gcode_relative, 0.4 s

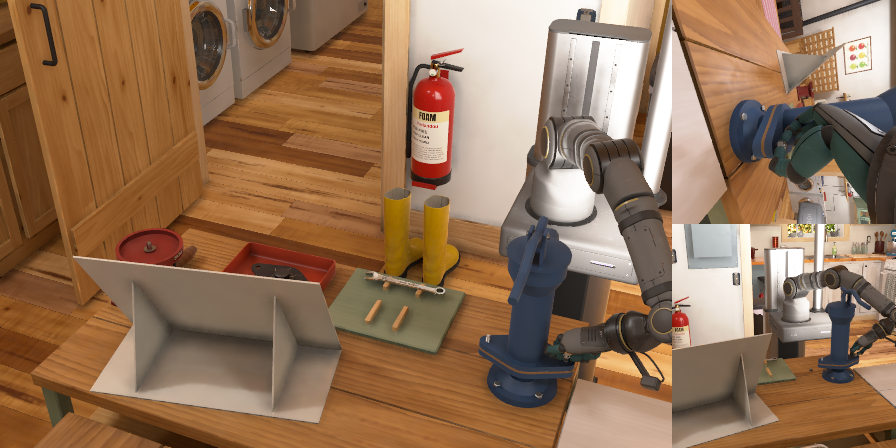R 502 99 78, -42 -32 -85, 32 -93 18, 4, tips 14 27 90, 15 49 91, 5 38 53. Base. Camera 1646 207 1035, -77 -36 -53, -41 91 -2

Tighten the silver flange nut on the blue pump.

G91 G1 X0.0 Y0.1 Z0.8 A1.0 B-0.5 C3.5 S8.0
M100 (thumb) -1.3 -7.3 1.8
M100 (index) -0.5 5.0 1.2
